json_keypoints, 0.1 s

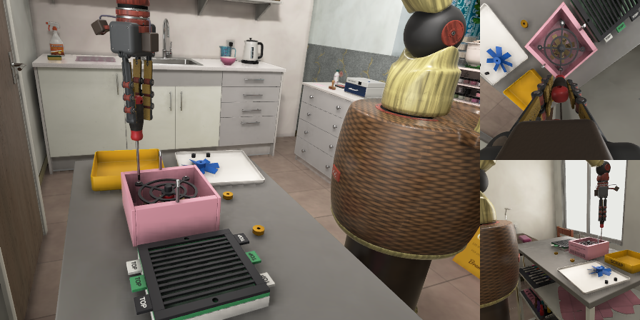R 706 126 241, 0 1 -100, 30 95 1, 29. Camera 510 848 434, -4 -93 -37, -100 2 7
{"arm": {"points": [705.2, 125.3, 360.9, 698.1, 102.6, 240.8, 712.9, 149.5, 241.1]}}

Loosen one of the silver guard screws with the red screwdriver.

{"arm": {"points": [704.9, 126.1, 360.8, 690.7, 112.5, 240.7, 720.2, 140.3, 240.9]}}
